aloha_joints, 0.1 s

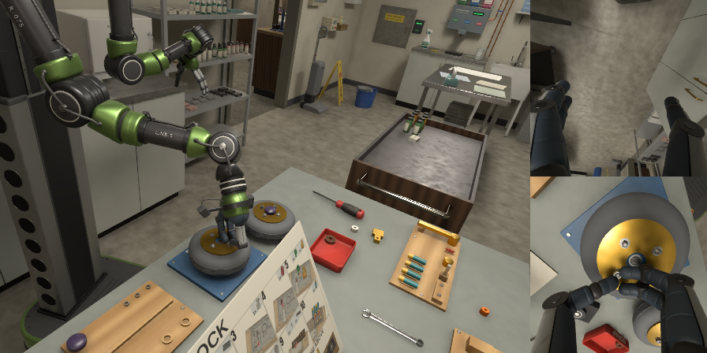R joints -6 18 68 -35 -64 -117, 618 -220 77, 0 1 -100, -68 74 0, 0, tips 0 -8 128, 12 10 131, -12 6 129. L joints 63 -8 118 -43 -111 -86, 166 550 194, 4 13 -99, -98 17 -1, 126, tips 0 75 145, 12 -74 147, -12 -74 147. Torso joints 845. Base. Camera 781 -837 648, -14 85 -50, 97 23 12
[1.100, -0.133, 2.066, -0.746, -1.929, -1.496, 1.00, 0.000, 0.075, 0.145, 0.012, -0.074, 0.147, -0.012, -0.074, 0.147, -0.104, 0.316, 1.186, -0.604, -1.118, -2.046, 0.00, 0.000, -0.008, 0.128, 0.012, 0.010, 0.131, -0.012, 0.006, 0.129, 0.845, 0.000, 0.000, 0.000]

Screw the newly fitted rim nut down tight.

[1.099, -0.132, 2.065, -0.746, -1.930, -1.496, 1.00, 0.000, 0.075, 0.145, 0.012, -0.074, 0.147, -0.012, -0.074, 0.147, -0.125, 0.443, 0.991, -0.701, -1.425, -1.527, 0.00, 0.000, -0.006, 0.127, 0.012, 0.006, 0.129, -0.012, 0.005, 0.129, 0.845, 0.000, 0.000, 0.000]
